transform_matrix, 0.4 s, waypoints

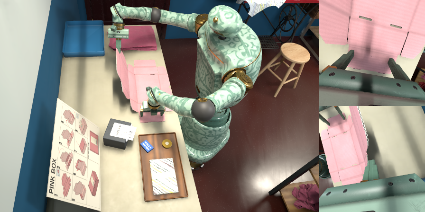R 612 -214 178, 9 46 -88, 98 -21 -1, 0. L 489 143 16, -2 -18 -98, -99 12 0, 100. Base. Camera 745 896 1123, -22 -57 -79, -97 24 10
right matrix: 0.190 0.978 0.092 0.612 0.862 -0.211 0.462 -0.214 0.471 -0.009 -0.882 0.178; gripper: 0.000
left matrix: -0.121 -0.992 -0.022 0.489 -0.975 0.123 -0.183 0.143 0.184 -0.001 -0.983 0.016; gripper: 0.100
base: 0.000 0.000 0.000

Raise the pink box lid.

right matrix: 0.125 0.991 0.051 0.570 0.900 -0.135 0.415 -0.210 0.418 -0.006 -0.908 0.180
left matrix: -0.091 -0.996 -0.022 0.490 -0.980 0.094 -0.178 0.144 0.180 0.005 -0.984 0.005
